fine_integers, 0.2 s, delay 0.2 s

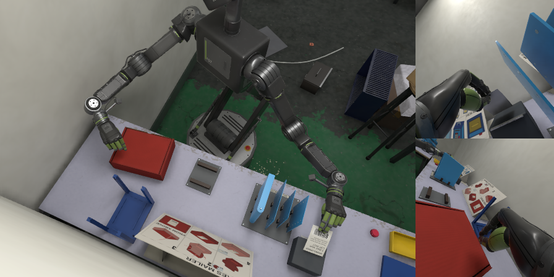R 634 -28 150, 5 46 -89, 13 88 46, 0, tips 15 37 124, 19 48 125, 7 44 68, -10 42 60, -22 40 55. L 284 778 158, 83 34 -44, -39 -19 -90, 0, tips 15 -40 124, 23 -52 126, 6 -52 125, -10 -41 57, -21 -41 53. Base. Camera 742 603 1280, -32 -33 -89, -72 69 1
63350,-2788,14988,2197,30229,7376,0,1471,3715,12360,1865,4842,12476,658,4387,6787,-1039,4152,6049,-2179,4018,5504,28363,77773,15845,-17636,11511,-7462,0,1523,-4017,12389,2343,-5172,12555,596,-5198,12480,-965,-4100,5746,-2144,-4063,5254,0,0,0

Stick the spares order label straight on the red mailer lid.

63361,-2777,14978,2196,30230,7374,0,1472,4015,12252,1792,5017,12461,655,4388,6866,-1053,4171,6026,-2151,4014,5500,28657,78770,18245,-17634,11936,-7463,35,1523,-4818,12189,2288,-4820,12370,569,-4845,12311,-968,-4155,5681,-2142,-4157,5063,2,10,2
